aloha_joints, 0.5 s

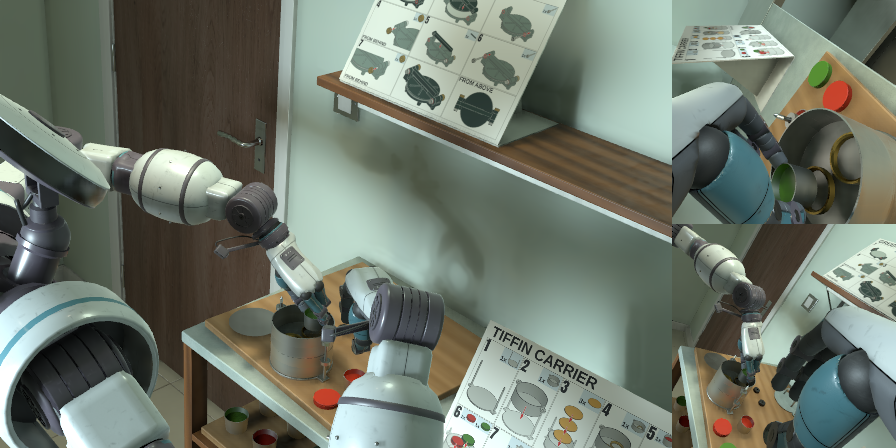R joints 41 60 23 131 108 -78 -13, 494 -291 1224, 22 36 -91, 47 77 42, 33, tips 22 31 153, 34 84 154, 9 85 154. L joints 107 51 -87 113 82 -43 -35, 709 70 981, 42 -1 -91, -2 100 -2, 24, tips 21 -28 153, 22 -88 154, 8 -56 78. Torso joints 456. Base. Camera -379 -1217 2075, 58 66 -47, 77 -63 7
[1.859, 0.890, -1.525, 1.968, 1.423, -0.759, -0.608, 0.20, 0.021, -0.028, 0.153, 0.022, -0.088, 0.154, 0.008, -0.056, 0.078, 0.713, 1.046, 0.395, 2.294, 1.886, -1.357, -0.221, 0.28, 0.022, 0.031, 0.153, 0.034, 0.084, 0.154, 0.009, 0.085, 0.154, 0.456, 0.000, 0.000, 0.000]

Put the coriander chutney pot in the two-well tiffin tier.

[1.832, 0.886, -1.534, 1.961, 1.393, -0.744, -0.610, 0.08, 0.022, -0.032, 0.152, 0.023, -0.083, 0.153, 0.008, -0.056, 0.078, 0.713, 1.046, 0.396, 2.294, 1.886, -1.357, -0.221, 0.28, 0.022, 0.031, 0.153, 0.034, 0.084, 0.154, 0.009, 0.085, 0.154, 0.456, 0.000, 0.000, 0.000]
